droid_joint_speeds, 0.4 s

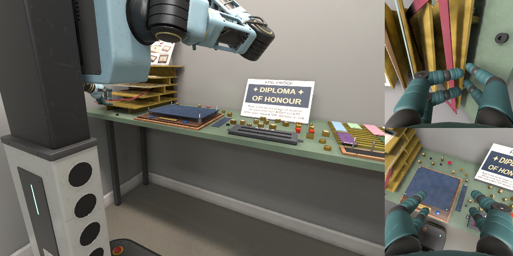R joints 78 35 -44 110 -116 102 -52, 533 -115 1177, 58 21 -79, 34 -94 0, 79, tips 18 -48 131, 19 48 131, -19 48 131, -19 -48 131. L joints -48 58 29 113 40 -17 24, 479 472 899, 88 1 -47, -47 -1 -88, 7, tips 18 37 131, 19 14 109, -19 14 110, -19 37 131. Torso joints 700. Base. Camera -350 -513 1074, 85 44 -29, 46 -89 2

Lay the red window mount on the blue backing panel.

[0.00, 0.00, 0.00, 0.01, 0.00, 0.00, 0.00, 0.29, 0.000, 0.000, 0.000, 0.000, 0.000, 0.000, 0.000, 0.000, 0.000, 0.000, 0.000, 0.000, 0.37, 0.15, -0.30, -0.18, 0.00, -0.03, 0.08, 0.94, 0.000, 0.000, 0.000, 0.000, 0.000, 0.000, 0.000, 0.000, 0.000, 0.000, 0.000, 0.000, 0.000, 0.000, 0.000, 0.000]
